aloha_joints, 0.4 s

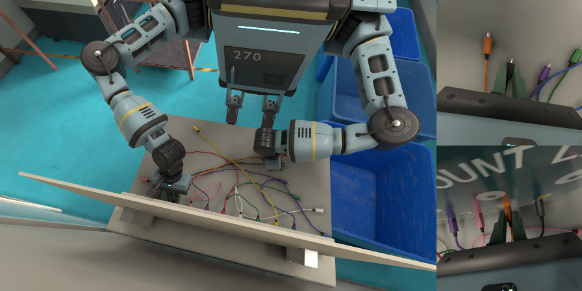R joints 103 37 -112 93 -120 55 -110, 589 -213 73, 47 0 -88, 0 -100 0, 13. L joints 94 20 -111 105 -103 95 5, 359 143 15, -6 43 -90, 99 10 -1, 13. Torso joints 492. Base. Camera 675 -15 765, -42 -12 -90, -21 98 -3
[1.636, 0.344, -1.933, 1.832, -1.799, 1.664, 0.092, 0.11, 1.805, 0.652, -1.947, 1.623, -2.089, 0.963, -1.925, 0.11, 0.492, 0.000, 0.000, 0.000]

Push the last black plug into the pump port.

[1.635, 0.346, -1.936, 1.830, -1.803, 1.662, 0.091, 0.00, 1.818, 0.683, -1.946, 1.687, -2.110, 0.986, -1.894, 0.32, 0.491, 0.000, 0.000, 0.000]
